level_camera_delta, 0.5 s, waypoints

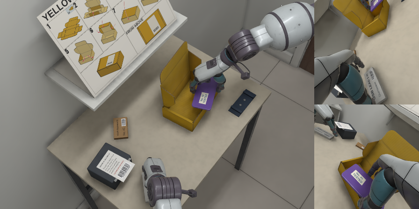R 125 1227 822, 1 100 0, -100 1 0, 48, tips 21 12 153, 22 105 155, 9 56 78. L -91 1293 481, -27 96 -4, 15 0 -99, 85, tips 21 14 152, 21 -129 153, 8 -54 93. Base. Camera 1338, -4 85 53, 100 5 0

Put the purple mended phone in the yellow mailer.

R477501501500495501485t503520498i502481499m500500500 L500500500500500500499t500500500i500500501m500500500 B500500500
